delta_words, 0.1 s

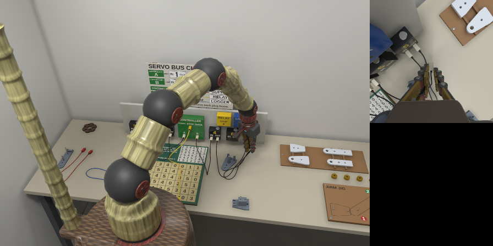R 254 1176 1231, 13 98 12, 67 0 -74, 12. Base. Camera 1264, -3 63 77, 100 5 0

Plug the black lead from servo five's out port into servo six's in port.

R left 23 down 1 away 13 ccw 10 close 11
